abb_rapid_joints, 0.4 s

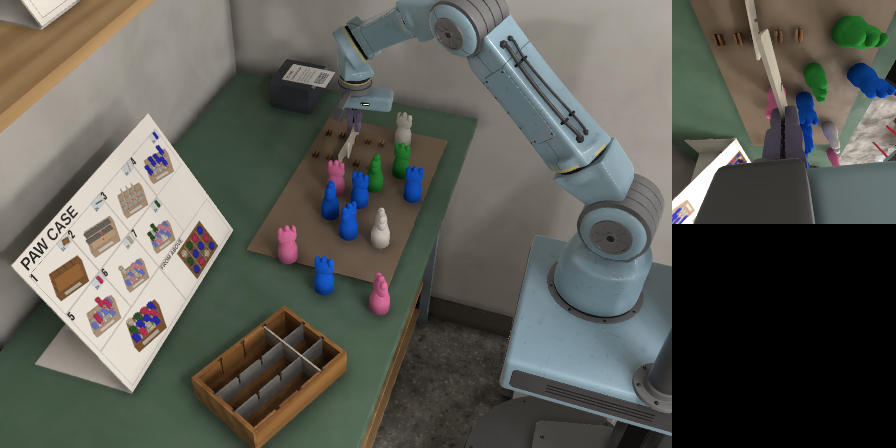R joints 11 44 -20 87 1 61 28, 595 -224 956, 1 0 -100, -99 -17 -1, 2. Torso joints 542. Base. Camera 202 998 1866, 24 -69 -68, -94 -34 1
MoveAbsJ [10.7,44.3,-19.7,86.7,1.5,60.6,27.9], vmax, fine, tool0;
g_MoveTo 1.8;
Set_torso [541.7];
Set_base [0.0,0.0,0.0];

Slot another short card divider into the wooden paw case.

MoveAbsJ [1.2,39.4,-17.7,96.4,1.3,54.0,29.8], vmax, fine, tool0;
g_MoveTo 0.0;
Set_base [0.0,0.2,0.0];
